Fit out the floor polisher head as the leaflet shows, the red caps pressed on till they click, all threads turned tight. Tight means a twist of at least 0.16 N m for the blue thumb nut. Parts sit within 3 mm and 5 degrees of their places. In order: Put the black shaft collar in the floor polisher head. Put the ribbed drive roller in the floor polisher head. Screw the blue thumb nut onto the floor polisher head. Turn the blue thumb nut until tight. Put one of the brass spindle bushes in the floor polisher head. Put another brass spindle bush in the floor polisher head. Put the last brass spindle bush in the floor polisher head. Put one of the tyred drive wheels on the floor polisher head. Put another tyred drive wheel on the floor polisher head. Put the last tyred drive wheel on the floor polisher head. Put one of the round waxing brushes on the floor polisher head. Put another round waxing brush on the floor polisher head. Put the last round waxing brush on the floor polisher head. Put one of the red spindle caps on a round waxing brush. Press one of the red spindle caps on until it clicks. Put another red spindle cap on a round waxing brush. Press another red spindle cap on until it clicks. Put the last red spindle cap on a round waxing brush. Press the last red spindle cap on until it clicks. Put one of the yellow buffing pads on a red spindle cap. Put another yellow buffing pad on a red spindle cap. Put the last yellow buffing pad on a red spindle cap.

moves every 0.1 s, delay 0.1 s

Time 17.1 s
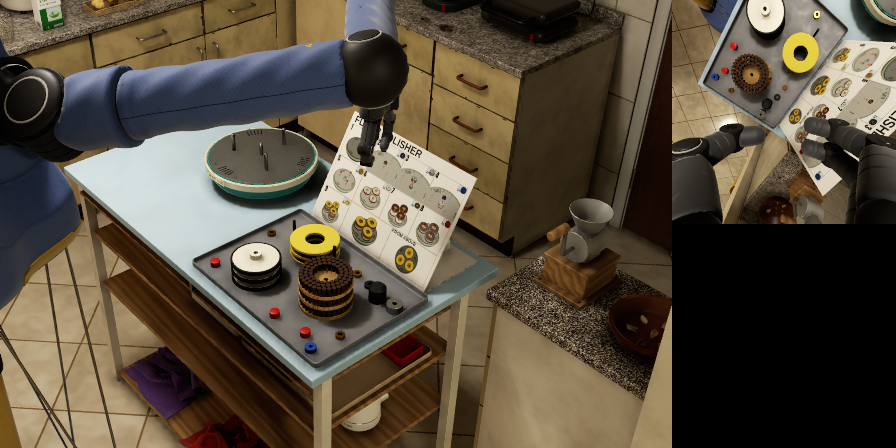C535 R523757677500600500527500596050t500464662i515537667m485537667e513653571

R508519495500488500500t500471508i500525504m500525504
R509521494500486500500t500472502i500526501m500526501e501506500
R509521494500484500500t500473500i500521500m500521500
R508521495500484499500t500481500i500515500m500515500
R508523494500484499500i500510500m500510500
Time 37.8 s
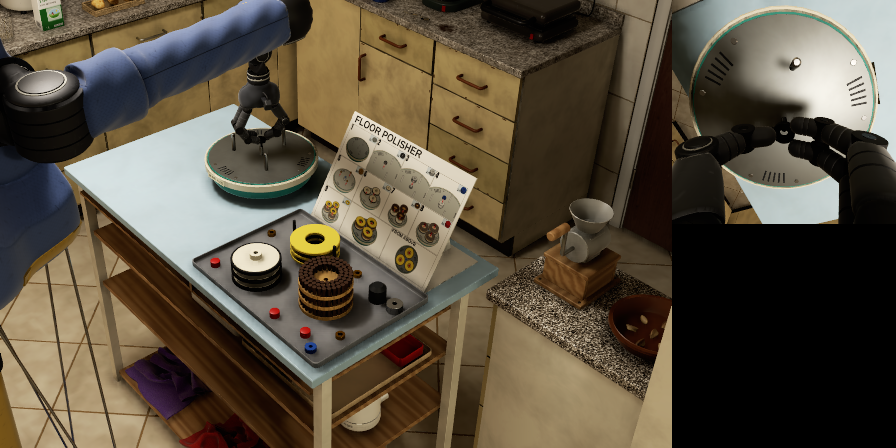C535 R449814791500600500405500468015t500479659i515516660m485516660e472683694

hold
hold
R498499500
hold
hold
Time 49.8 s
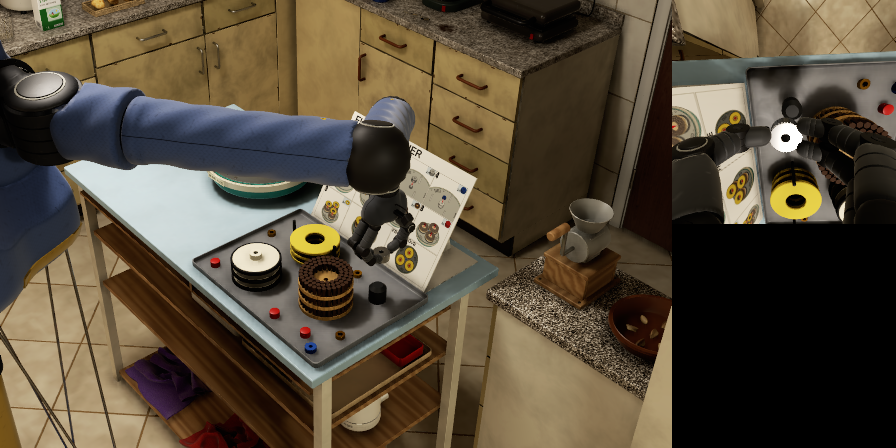C535 R528813664501600501418501443029t500474658i515524660m485526660e516685565

R470493544500503501500
R471493545500503501500
R471493545500503500500e502496547
R471493546500503500500e501495547
R471493546500503500500e499497547
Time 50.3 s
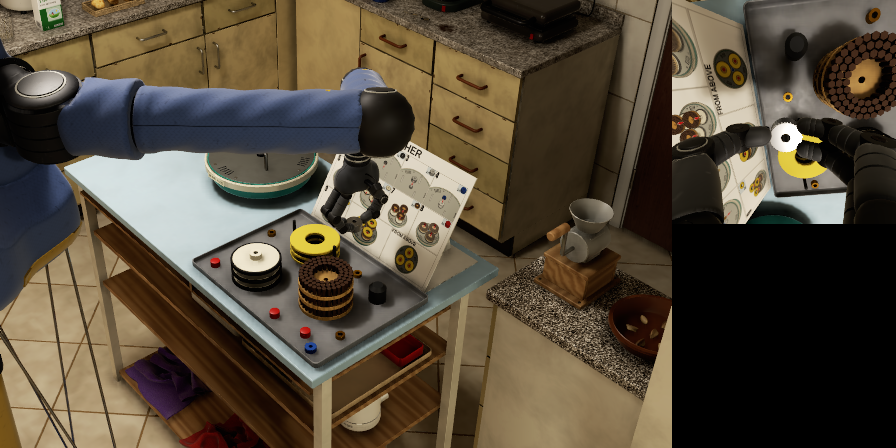C535 R512810689500600500415500447029t500474658i515524660m485526660e518683589

R470494545500503500500e497497548
R470494544501503500500
R471493545501503500500
R471494544500503500500m500492497
R471493545500503500500
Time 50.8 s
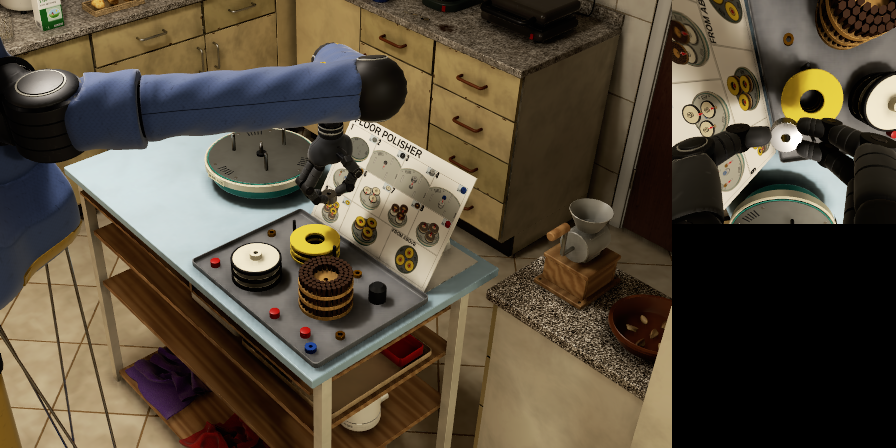C535 R497807714500600500412500453029t500474658i515524660m485526660e515682615

R471493546501503500500e487498548
R470494546501503500500
R470493545501503499500
R471494544500503499500
R471493545500503500500e478494549
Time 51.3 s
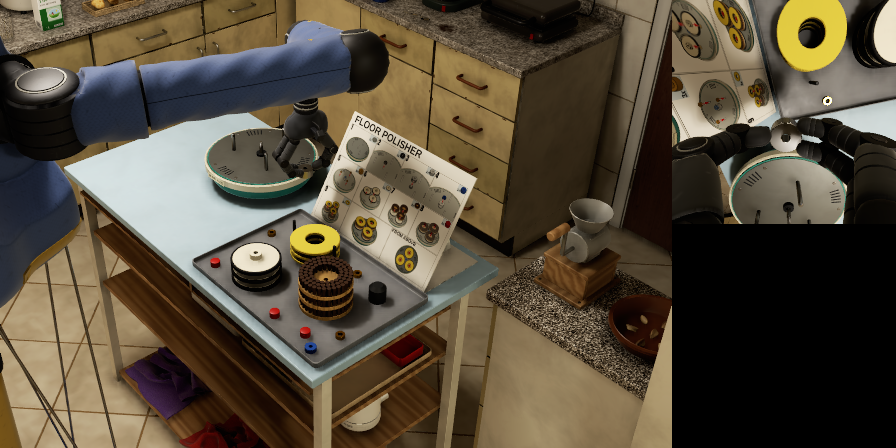C535 R481804739500600500409500458029t500474659i515524660m485526660e508681641

R471494545e475485549
R471493545501502500500e473492548
R471493545501503499500e473501545
R471496545501504499500e471506545
R471499545501503500500e469508544
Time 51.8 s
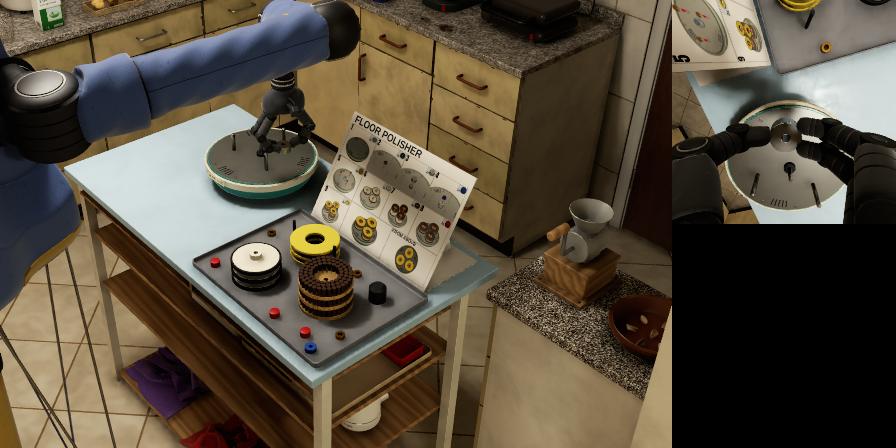C535 R466802764500600500407500463029t500474659i515524660m485526660e494677667

R473500542501503500500
R475504537
R479506531501502499500
R483510524
R489511515
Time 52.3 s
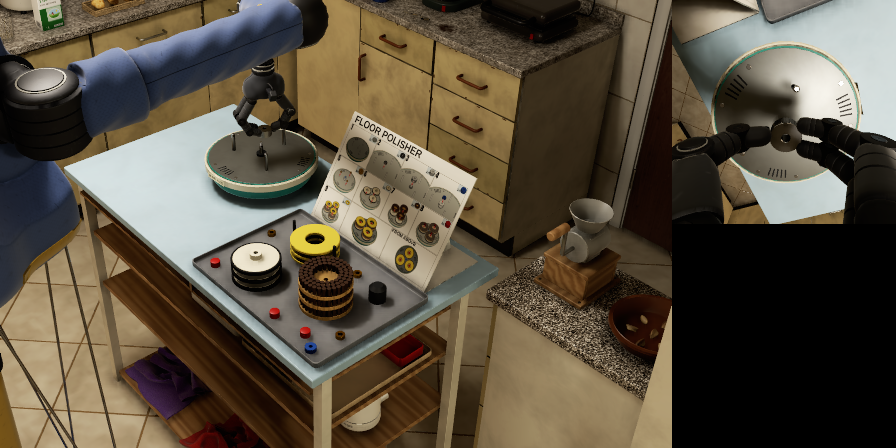C535 R453804786500600500405500467029t500474659i515524660m485526660e478681687

R494510508
R497508502
R498506500
hold
hold
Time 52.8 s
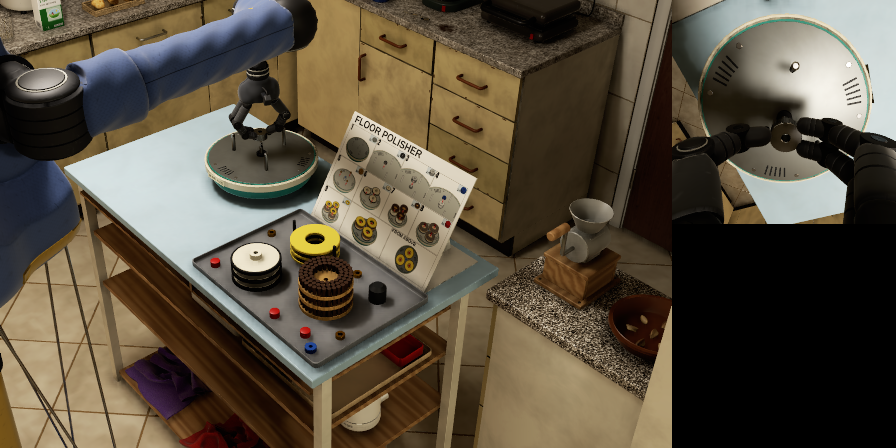C535 R450810791501600500405501468029t500474659i515524660m485526660e474686692

R498499499
hold
hold
R499498500
hold
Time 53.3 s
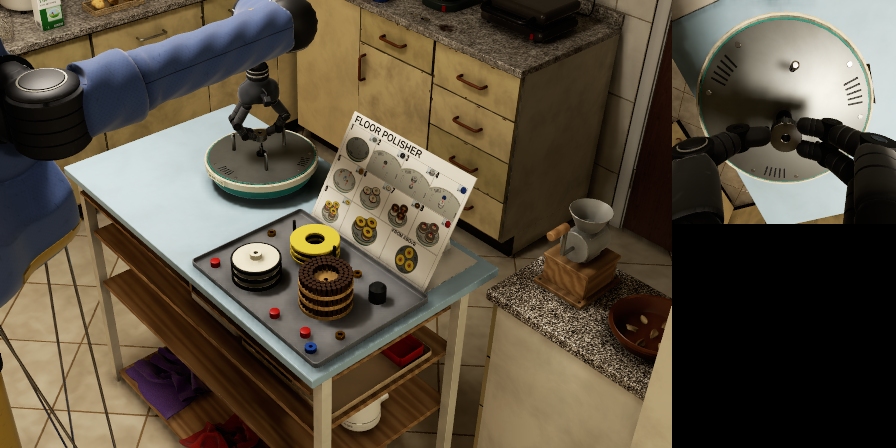C535 R450810791501600501405501468029t500474659i515524660m485526660e474686691

R499498499499501501500
R500499498
R500501499
R499503499
R498503499
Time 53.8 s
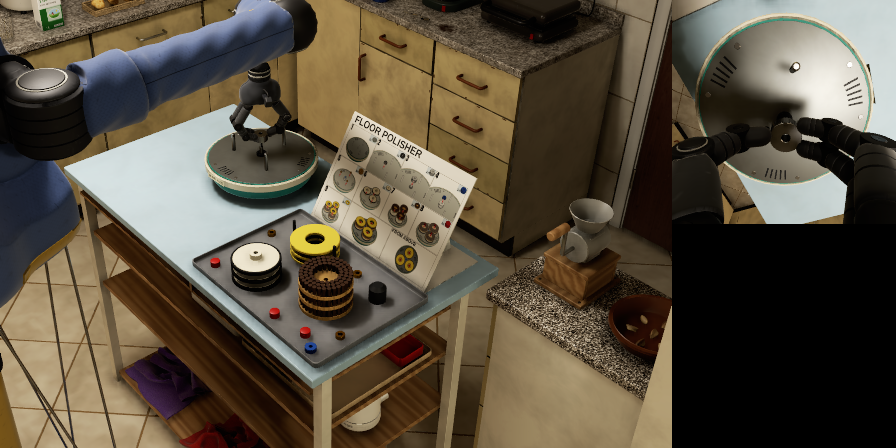C535 R450811790500600500405500469029t500474659i515524660m485526660e474686692

R498503499
R499503500
R499503500
R498503499
R498504499t500506498m500491496
